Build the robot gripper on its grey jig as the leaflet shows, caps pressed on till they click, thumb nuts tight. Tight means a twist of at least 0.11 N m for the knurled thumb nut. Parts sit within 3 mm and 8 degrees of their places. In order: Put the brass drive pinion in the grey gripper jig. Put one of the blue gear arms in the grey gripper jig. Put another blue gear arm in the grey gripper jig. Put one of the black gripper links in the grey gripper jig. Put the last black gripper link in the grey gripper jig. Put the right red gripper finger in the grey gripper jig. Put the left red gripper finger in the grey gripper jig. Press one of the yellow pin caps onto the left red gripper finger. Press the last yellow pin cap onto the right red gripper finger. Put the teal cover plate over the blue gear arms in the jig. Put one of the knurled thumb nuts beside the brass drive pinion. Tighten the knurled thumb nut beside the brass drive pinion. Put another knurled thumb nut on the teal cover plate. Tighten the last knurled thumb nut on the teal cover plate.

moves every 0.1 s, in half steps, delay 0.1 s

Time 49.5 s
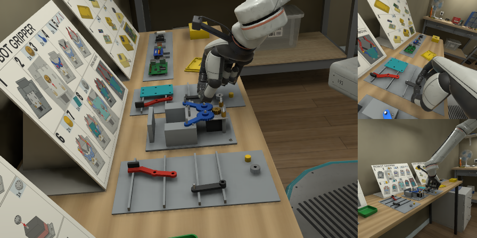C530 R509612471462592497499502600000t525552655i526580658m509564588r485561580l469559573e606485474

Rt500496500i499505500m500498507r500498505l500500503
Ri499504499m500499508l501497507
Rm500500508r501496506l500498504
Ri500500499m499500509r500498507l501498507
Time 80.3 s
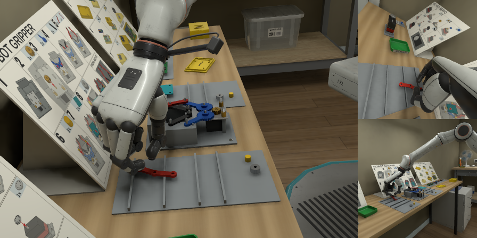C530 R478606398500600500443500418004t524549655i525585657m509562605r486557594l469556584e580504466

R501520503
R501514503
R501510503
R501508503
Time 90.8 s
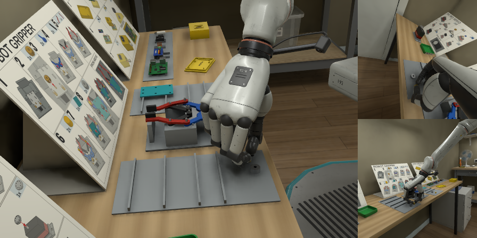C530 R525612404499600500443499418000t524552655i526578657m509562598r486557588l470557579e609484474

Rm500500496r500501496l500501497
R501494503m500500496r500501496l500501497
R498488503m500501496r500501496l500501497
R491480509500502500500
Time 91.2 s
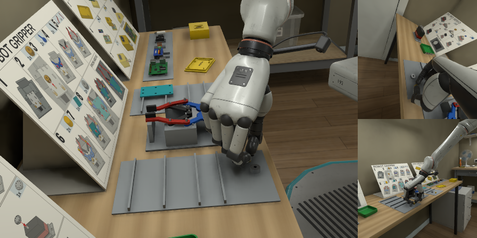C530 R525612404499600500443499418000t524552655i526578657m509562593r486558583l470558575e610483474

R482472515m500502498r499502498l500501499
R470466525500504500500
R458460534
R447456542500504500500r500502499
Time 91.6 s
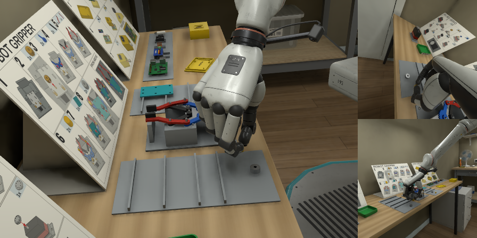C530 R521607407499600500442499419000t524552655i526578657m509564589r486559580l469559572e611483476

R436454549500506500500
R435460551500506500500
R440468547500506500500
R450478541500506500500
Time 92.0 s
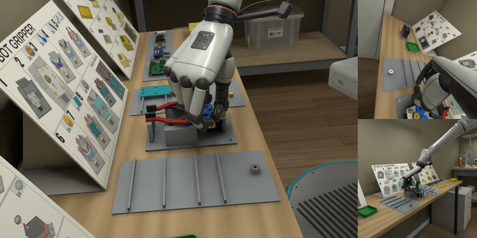C530 R508597416499600499439499421000t524552655i526578657m509564589r486561579l469559572e608483479

R459488532
R471496523
R485504515502502501500
R493506508
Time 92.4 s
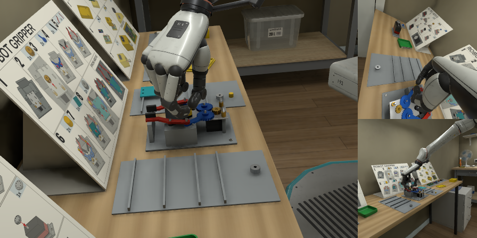C530 R499595423500600499437499422000t524552655i526578657m509564589r486561579l469559572e603485480

R499502502
hold
hold
hold
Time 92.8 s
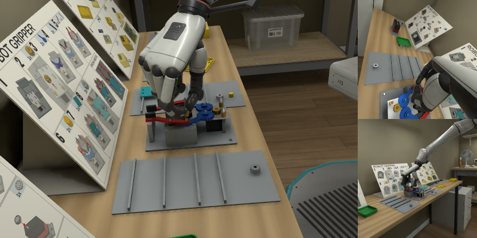C530 R498596424500600500436499423000t524552655i526578657m509564589r486561579l469559572e603485480

R502500501
R502504501
R502506501
R502504501
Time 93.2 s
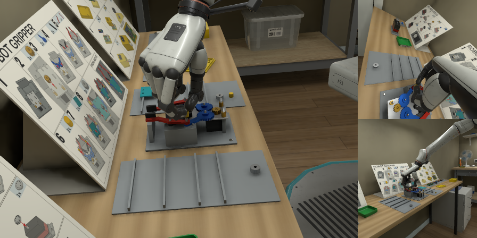C530 R498596424499600500436500423000t524552655i526578657m509564589r486561579l469559572e602485480

R502504501
R502504501
R502504501
R502504501
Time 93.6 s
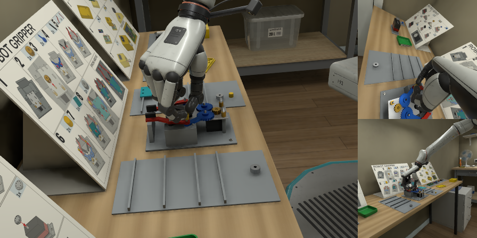C530 R497598424499600500436500423000t524552655i526578657m509564589r486561579l469559572e602486479

R502504501
hold
hold
hold
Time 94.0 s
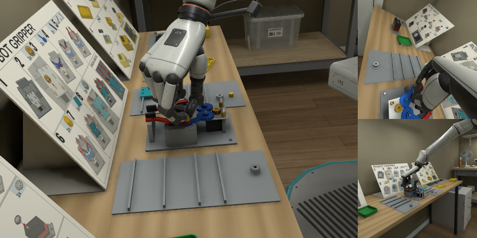C530 R497599424499600500436500423000t524552655i526578657m509564589r486561579l469559572e601486479

R503502504
R503504504
R502506501
R502508501
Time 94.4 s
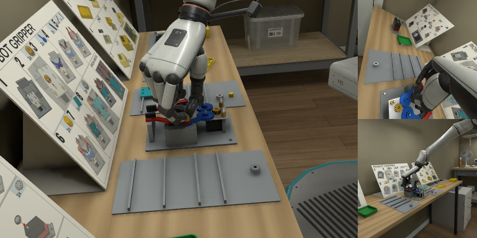C530 R497599424499600500436499423000t524552654i526578657m509564589r486561579l469559572e601486479

R502508501
R503510502
R503512502t500504499m500500501r500500501
R503514502m500499502r500499502l501499502
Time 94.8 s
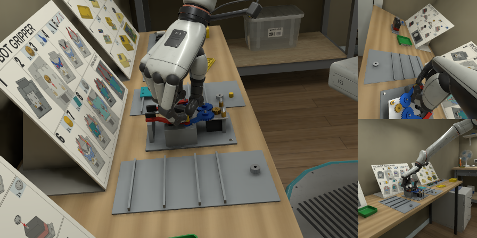C530 R497599424499600500436499423000t524553654i526578657m509564589r486561579l469559572e601486479

R503518502
R503520502
Rm500500502r500500501
R500500500500500500500
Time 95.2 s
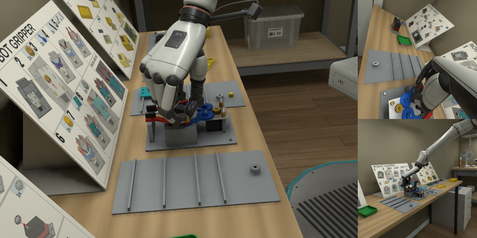C530 R497600424499600499436499423000t524553653i526578656m509563591r486560582l469558574e601486479

R501500503
hold
hold
hold
hold
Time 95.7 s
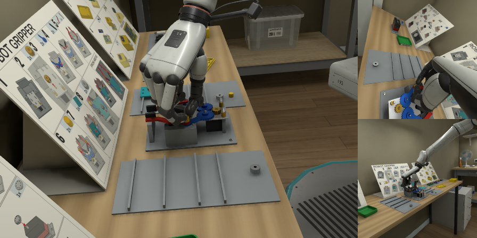C530 R497599424499600499436499423000t524553654i526578657m509563593r486560582l469558574e601486479

hold
R503500504
R503496502501500498500t500503499i500497499
Rt500501500i500499500
Rt500499500i500501500
Rt500498500
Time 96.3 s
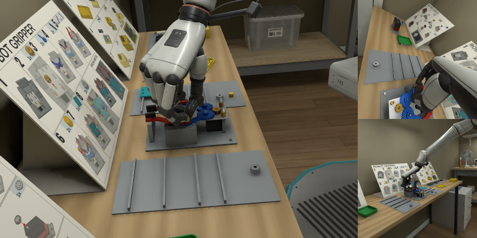C530 R497599424500600500436499423000t524553654i526578657m509563593r486560582l469558574e601486479

Rt500497500i500502500
Rt500496500i499503500
Rt500494500i499504499
Rt501494501i500503500
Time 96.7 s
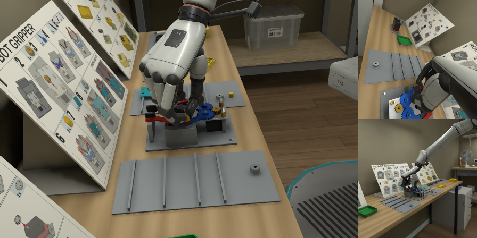C530 R497599424500600500436499423000t524552653i526581657m509563593r486560582l469558574e601486479

Rt501493501
Rt501493502
hold
Rt501493503
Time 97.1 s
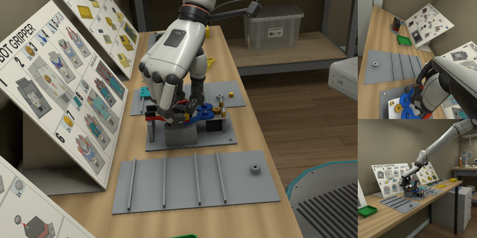C530 R497599424499600500436499423002t524550652i526583657m509563593r486560582l469558574e601486479

Rt500499501i499502500m500499503r500499503l500499502
Rt500504500m500499507l500500504
Rm499500508l500499505
R501496503t500501500i500501500m499500507r500499503l500500504
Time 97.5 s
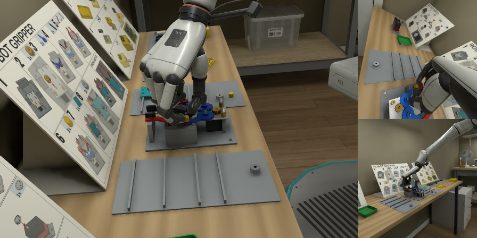C530 R498599424500600500436500423007t525545655i525585657m509562596r486559585l469558577e601486479

R503488504500502500500m500499504
R505478507500506500500i500500499m500500503r500500503l500500502
R515470522500518500500m500501503r500500503l500500502
R524468539500530500500m500501502
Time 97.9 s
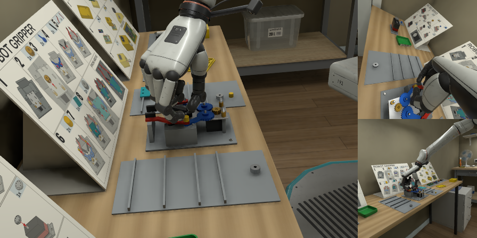C530 R498597425500600500434500425006t525547655i525586657m509561603r486558588l469557581e603485480

R535476556500540500500r499500503l501499501
R542490569502546501500r499500503l501499501
R541500566502544501500l501499501
R538504560503540499500r500499502l501499501
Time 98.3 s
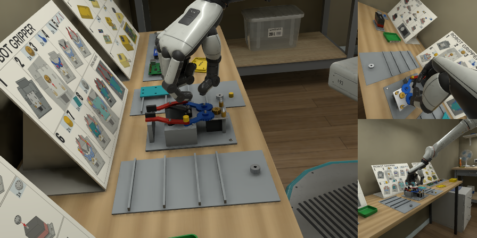C530 R505592436499600499416499446006t525546655i525587656m509562605r486558592l469557583e617480484

R535508556503536499500l501499501
R532512554503534499500
R531514551504534497500
R529514550504534497500
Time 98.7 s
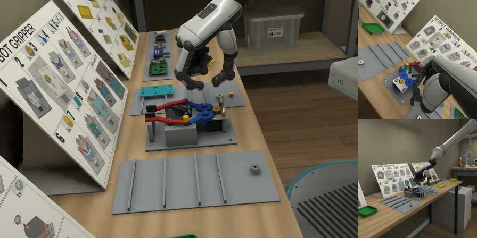C530 R512594448499600498404499472006t525546655i525587656m509562605r486557594l470555584e628478487

R529514550503534499500
R530518553503534499500
R532520554504536500500
R533522555504538500500
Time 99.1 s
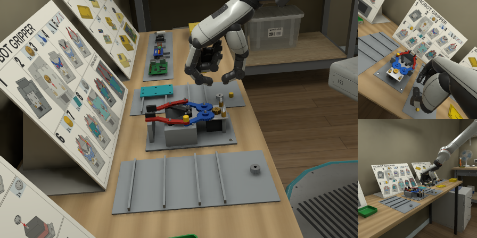C530 R518598459500600498400500498006t525546655i525587656m509562605r486557594l470555584e634477489

R536526559503542499500
R534530558503542499500
R527528547503534499500
R518524533503526499500
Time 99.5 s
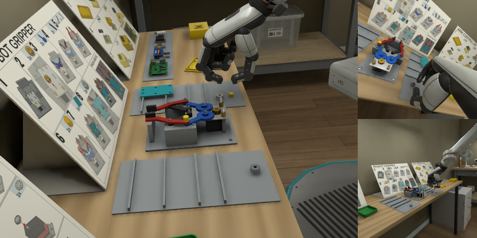C530 R526604471499600499404500528006t525546655i525587656m509562605r486557594l470555584e638477490

R512520520504518497500
R504512509503510499500
R501506503
R502502501
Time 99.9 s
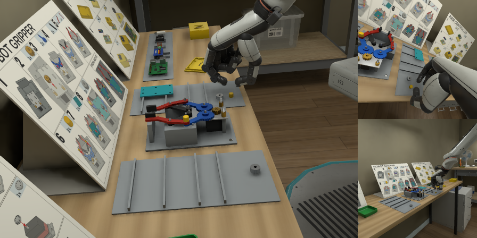C530 R528608476500600499409500542006t525546655i525587656m509562605r486557594l470555584e636477490

hold
hold
R498506495
R497514489
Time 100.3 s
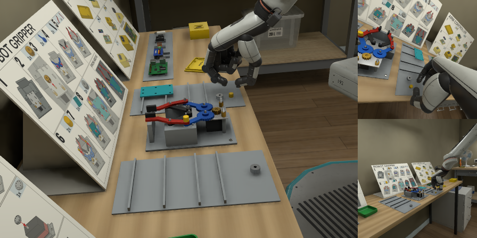C530 R528608476500600500409500542006t525546655i525587656m509562605r486557594l470555584e635477489

R497516489
R497516494
R499512497500500500500
R500508500
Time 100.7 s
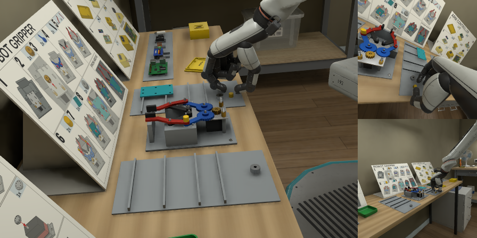C530 R528612474500600500409500542006t525546655i525587656m509562605r486557594l470555584e631477488

hold
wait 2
Rt500505500i501495500
hold
Rt500504500i501495500
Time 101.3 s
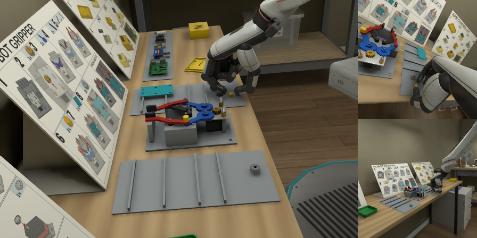C530 R528613474500600500409500542005t525548655i525585657m509562605r486557594l470555584e630477488

Rt500503500i500495500
Rt500503500i500495500
Rt499503500i500495500
Rt500499500i500498500
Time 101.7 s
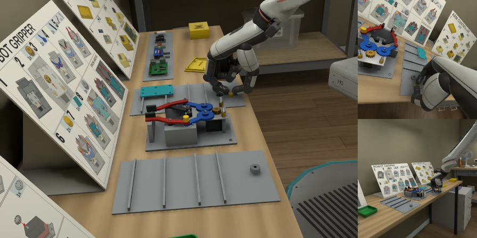C530 R528613474500600500409500542000t525553655i526579657m509562605r486557594l470555584e630477488

Rt500501498i500498498m500500499r500500499
Rt501504497i501496497m500500496r500500496l500501497
Rm500500495l501501496
Rt501505498m500500495r500500496l501501496
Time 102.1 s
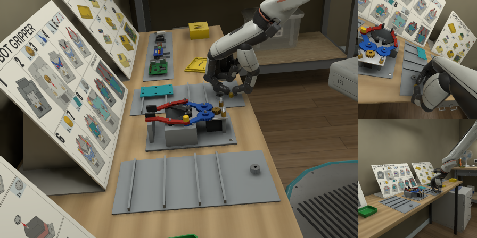C530 R528613474500600500409500542000t524552654i526578656m509562603r486557592l470556583e630477488

Rm500500496r500500496l501501496
Rm500500496r500501496
Rm500500496r500501496l500501497
Rm500500496r500501496l500501497
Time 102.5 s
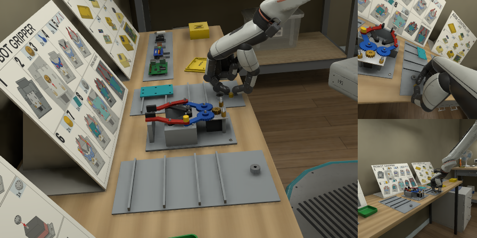C530 R528613474500600500409500542000t525552655i526578657m509562597r486557587l470557578e630477488

R500496500m500500496r500501496l500501497
R497490496m500500496r500501496l500501497
R491480491
R481472485500502500500m500501497r499502498l500501498
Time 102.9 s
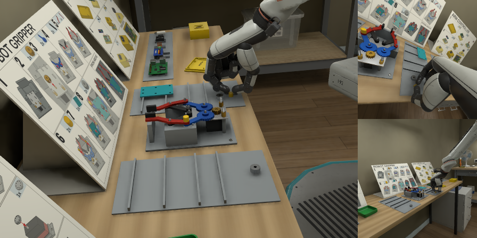C530 R527612473500600500409500542000t525552655i526578657m509562592r486559582l469559574e631477488

R469468474500504500500
R453462460501504498500
R440458451501504498500
R433456443500504500500
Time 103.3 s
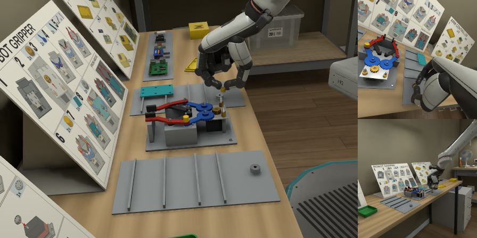C530 R521605468500600500410500544000t525552655i526578657m509563589r485560580l469560572e628478486

R432460442500506500500
R438468447
R446480454499504502500
R456488464
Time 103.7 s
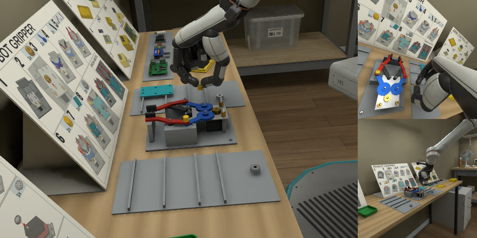C530 R506596455501600501412501548000t525552655i526578657m509563589r485560580l469560572e618480481

R471496475499502502500
R483504486
R492506493
hold
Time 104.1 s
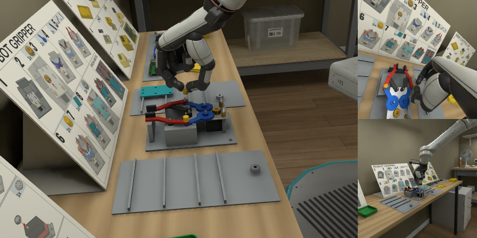C530 R499596449501600501413500549000t525552655i526578657m509563589r485560580l469560572e611483477

hold
hold
hold
R501500503
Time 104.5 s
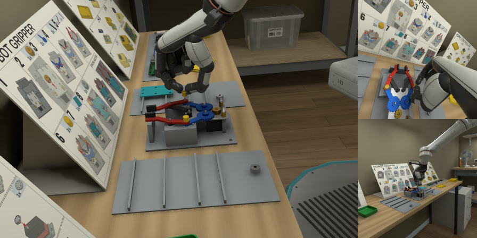C530 R499596448500600500413500549000t525552655i526578657m509563589r485560580l469560572e610483476

R501502503
R503504504
R503504504
R501504503
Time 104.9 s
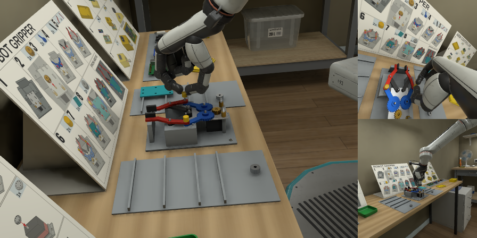C530 R499597449500600500413500549000t525552655i526578657m509563589r485560580l469560572e610483476

R502504501
R502506501
R502506501
R502504501
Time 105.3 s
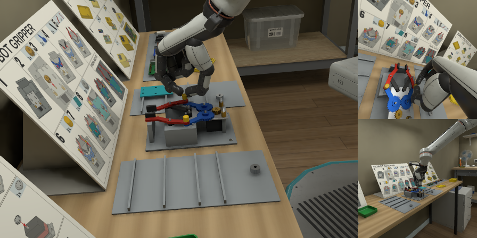C530 R499598449500600500413500549000t525552655i526578657m509563589r485560580l469560572e610483476

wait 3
R501500503
R501502503
R502504501
R502506501
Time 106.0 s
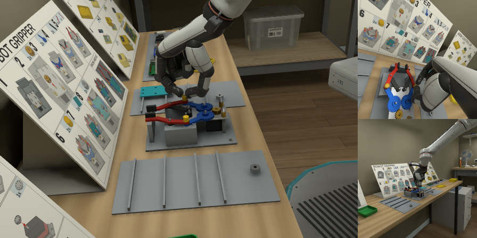C530 R498599449500600500413500549000t525552654i526578657m509563589r485560580l469560572e609483476

R502508501
R502510501
R502512501
R502514501
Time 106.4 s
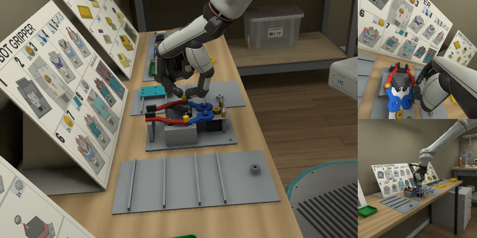C530 R498599449500600500413500549000t524552654i526578656m509563589r485560580l469560572e609483476

R503516502
R503516502
R503516502
R503518502
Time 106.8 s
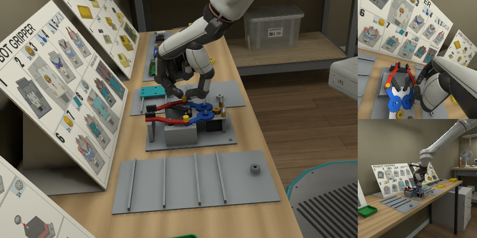C530 R498600448500600500413500549000t524552654i526578655m509563589r485560580l469560572e609483476

hold
R500500500500500500500
R502500501
hold
R502502501
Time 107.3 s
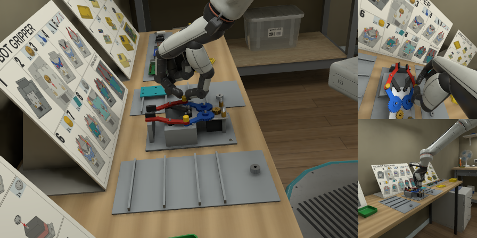C530 R498600448499600500413500549000t524552654i526578656m509563589r485560580l469560572e609483476

R502502501501500498500
hold
hold
R503500502
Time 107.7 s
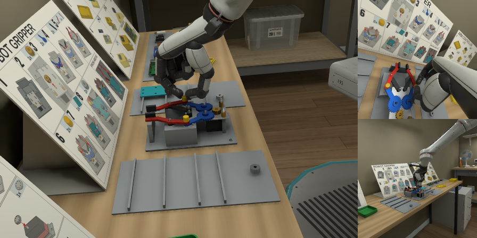C530 R498600448500600500413500549000t524552654i526578656m509563589r485560580l469560572e609483476

R503498502t500503499i500497499
Rt500501500i500499500
Rt500499500i500501500
Rt500498500i500502500
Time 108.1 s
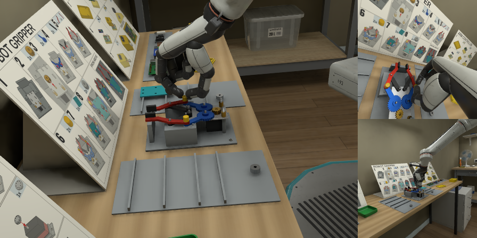C530 R499600449500600500413500549000t524552655i526578656m509563589r485560580l469560572e609483476

Rt500497500i500502500
Rt500497500i500503500
R499498502500502500500i499504500m500499503r500499502l500499502
Ri499504500m500499508r500499505l501497504
R502498501m500498510r500499505l501497508
